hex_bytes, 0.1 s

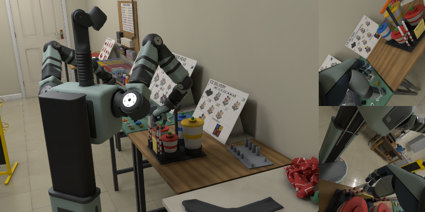R -30 623 1585, -3 100 2, -99 -3 10, 8, tips 13 28 104, 20 48 105, 5 48 105, -8 35 51. L -239 585 1921, 0 100 3, -97 1 -25, 54, tips 13 -6 104, 18 -72 106, 3 -73 105, -10 -73 102. Base. Camera 813, -2 31 95, 100 5 0

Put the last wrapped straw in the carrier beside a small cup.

86B781762800800800A357FF7C98008008327FF80082F7FF8007FA80D80080080080080080054A800800800800800800800800800800800800800800800
